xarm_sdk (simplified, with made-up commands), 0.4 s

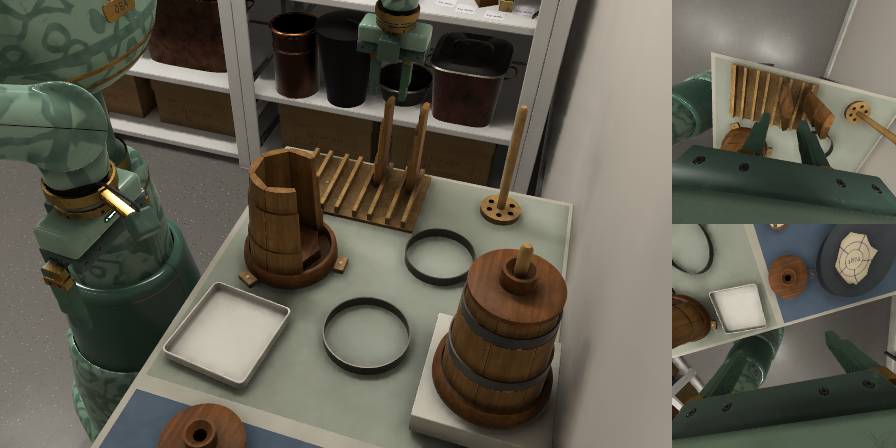R 300 -291 253, -1 0 -100, 0 -100 0, 110. L 433 278 201, -4 0 -100, 100 7 -4, 38. Base. Camera 713 -643 796, -28 67 -69, 93 38 0
right.set_servo_cartesian([300.0, -291.5, 252.8, 179.9, 0.3, 0.0])
right.set_gripper_position(850)
left.set_servo_cartesian([432.7, 278.4, 201.0, -177.6, 0.0, 93.7])
left.set_gripper_position(296)
base.move(0.0, 0.0, 0.0)

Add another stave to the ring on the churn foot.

right.set_servo_cartesian([299.9, -291.6, 252.8, 179.9, 0.3, 0.0])
left.set_servo_cartesian([434.3, 279.8, 186.6, -177.7, -0.1, 93.4])
base.move(0.1, 0.0, 0.0)
